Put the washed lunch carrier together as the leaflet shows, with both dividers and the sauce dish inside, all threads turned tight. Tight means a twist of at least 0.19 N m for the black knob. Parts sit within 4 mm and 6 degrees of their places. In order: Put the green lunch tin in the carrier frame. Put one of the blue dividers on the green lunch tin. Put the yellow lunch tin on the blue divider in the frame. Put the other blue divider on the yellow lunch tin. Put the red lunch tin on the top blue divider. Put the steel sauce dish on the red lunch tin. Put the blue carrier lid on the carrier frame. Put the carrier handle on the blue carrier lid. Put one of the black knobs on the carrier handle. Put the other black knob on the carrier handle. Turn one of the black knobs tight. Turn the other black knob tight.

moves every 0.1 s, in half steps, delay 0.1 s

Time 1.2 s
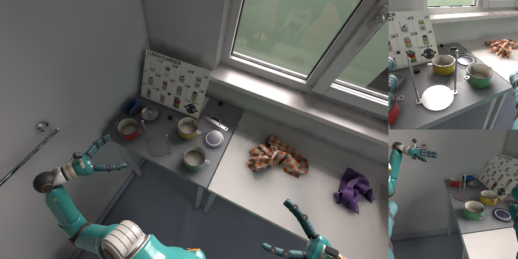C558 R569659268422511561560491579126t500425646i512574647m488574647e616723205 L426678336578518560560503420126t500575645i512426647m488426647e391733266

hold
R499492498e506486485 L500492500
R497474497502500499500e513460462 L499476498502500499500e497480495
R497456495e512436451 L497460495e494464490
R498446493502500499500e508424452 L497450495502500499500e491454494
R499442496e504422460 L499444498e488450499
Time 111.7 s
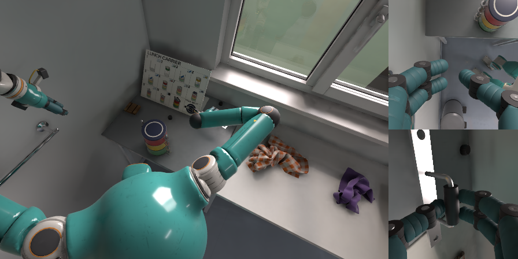C558 R531714410544565562538424552012t500484645i512512646m488512646e573651363 L391631349511595529590504456012t500515645i512486647m488486647e342615286

R423440470e449506548
R423448472e439498553
R431458475500498500500e433472548
R438462478e430444539
R434462477e418430538
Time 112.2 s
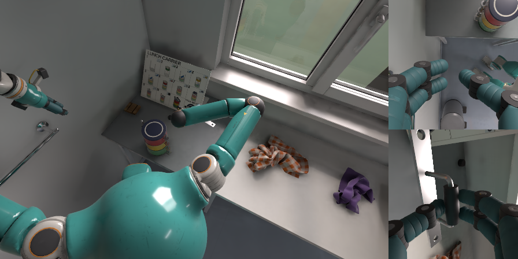C558 R511700402543564563536423553012t500484645i512512646m488512646e557646375 L391631350511595529590504456012t500515645i512486647m488486647e342615287

R419456473e401424536
R411458468500498500500e391430528
R407458468e391434520
R410464466e390438508
R408464464500498502500e388432493
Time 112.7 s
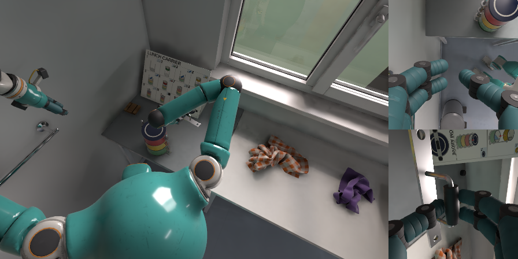C558 R489689394543564564535423553012t500484645i512512646m488512646e528627382 L391631350511595529590503456012t500515645i512486647m488486647e342615287

R406468462e386424477
R404476459498498500500e384428465
R404480461e387430451
R404488459500498500500e389438441 L500500500
R408496462e394448434
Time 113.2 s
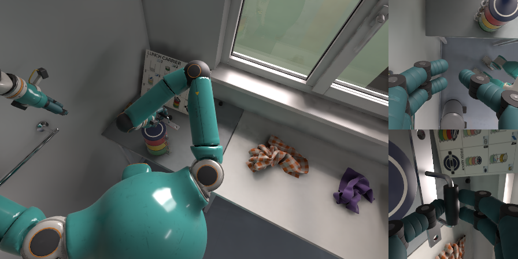C558 R466682384542564564535423554012t500484645i512512646m488512646e502611374 L391631349511595529590504456012t500515645i512486647m488486647e342615286

R414500465500498502500e403456427
R429502471e427476442 Le500496498
R450500479e454494468
R475502491
R492504497
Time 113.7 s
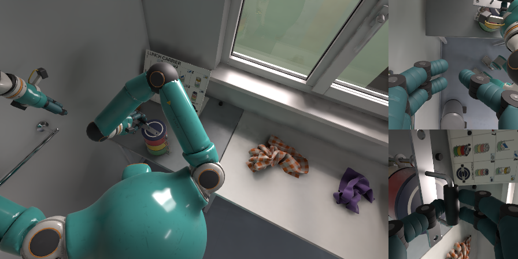C558 R445682375541564565535423554012t500484645i512512646m488512646e479602358 L391631349511595530590504456012t500515645i512486647m488486647e342614286

hold
hold
R502498500
R514500502500498500500
R528500504498498500500
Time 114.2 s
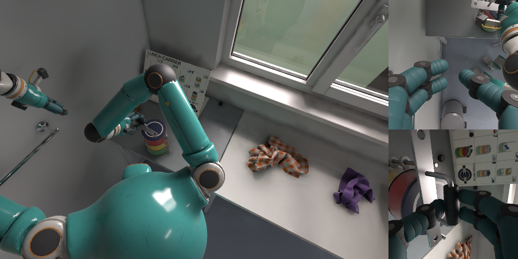C558 R444682375541564565535423554012t500484645i512512646m488512646e479602359 L391631349511595530590504456012t500515645i512486647m488486647e342615286

R542500505498498502500
R550502506498498502500
R544504506498498502500
R532506504
R516510502
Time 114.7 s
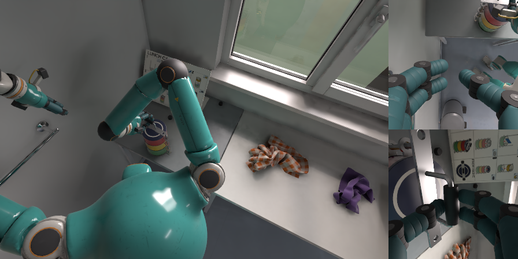C558 R455683377538566564534425556012t500484645i512512646m488512646e489601362 L391631349511595529590504456012t500515645i512486647m488486647e342615286

R504514501
R500516498
R500518498
R500520500
R500518500
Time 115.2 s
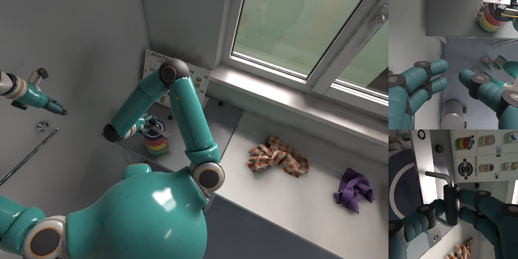C558 R456688377539566564534425557012t500484645i512512646m488512646e487603364 L391631349511595529590504456012t500515645i512486647m488486647e342615286

R500510500500498500500
hold
hold
hold
Rt500510496i500492497m500492497
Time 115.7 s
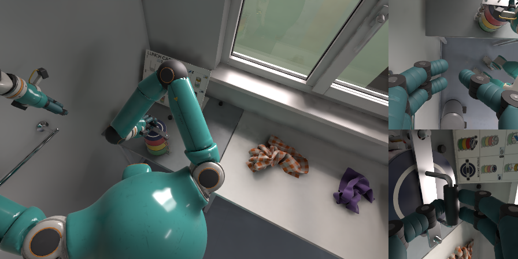C558 R456690377538566565534425557012t500483645i512512646m488512646e486604364 L391631349511595529590504456012t500515645i512486647m488486647e342615286

R498498500t500501500i500499500m500499500
Rt500499500i500501500m500502500
Rt500498500i500503500m500503500
Rt500497500i500504500m500504500
R500498498t500493499i500509500m500510500
R495488489t500492499i500509500
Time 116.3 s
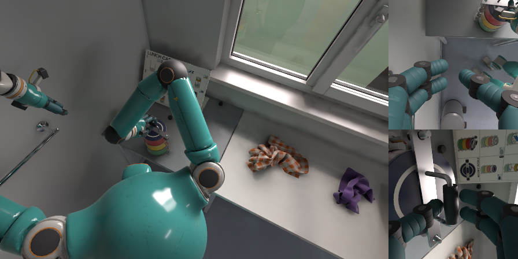C558 R456690377538566565534425557019t500479646i512516646m488516646e486604364 L391631349511595529590504456012t500515645i512486647m488486647e342615286

R488478480t500496500
R483470476m500504500
R483464478496500501500
R494460503489500505500e533478494
R508462535485500508500
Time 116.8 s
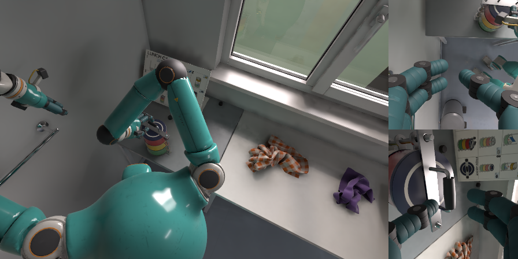C558 R453681373537569562535428560033t500474645i512524646m488524646e489599361 L391631349511595529590503456012t500515645i512486647m488486647e342615286

R519472559476500513500
R523488572470498516500
R526508576468496516500
R527530574470496516500
R525550574470498516500
